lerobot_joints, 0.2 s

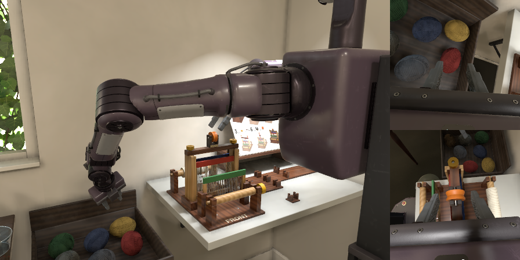R joints 105 31 -101 91 -47 29 -106, 534 42 320, 0 64 -77, 100 0 0, 56. L joints 85 67 -122 74 -18 16 -58, 595 443 71, 53 -26 -80, 15 -91 39, 42. Torso joints 747. Base. Camera -376 645 537, 85 -48 -21, -49 -87 0
{"right_j1.pos": 105.0, "right_j2.pos": 30.7, "right_j3.pos": -101.1, "right_j4.pos": 91.2, "right_j5.pos": -47.2, "right_j6.pos": 28.9, "right_j7.pos": -106.0, "right_grip.pos": 51, "left_j1.pos": 84.7, "left_j2.pos": 67.3, "left_j3.pos": -121.6, "left_j4.pos": 74.2, "left_j5.pos": -17.7, "left_j6.pos": 15.6, "left_j7.pos": -57.6, "left_grip.pos": 38, "t1.pos": 746.6, "forward.pos": 0.0, "left.pos": 0.0, "turn_left.pos": 0.0}

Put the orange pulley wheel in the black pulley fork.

{"right_j1.pos": 109.0, "right_j2.pos": 32.4, "right_j3.pos": -99.6, "right_j4.pos": 91.2, "right_j5.pos": -50.6, "right_j6.pos": 32.9, "right_j7.pos": -105.7, "right_grip.pos": 51, "left_j1.pos": 84.7, "left_j2.pos": 67.3, "left_j3.pos": -121.6, "left_j4.pos": 74.2, "left_j5.pos": -17.7, "left_j6.pos": 15.6, "left_j7.pos": -57.6, "left_grip.pos": 38, "t1.pos": 746.6, "forward.pos": 0.0, "left.pos": 0.0, "turn_left.pos": 0.0}
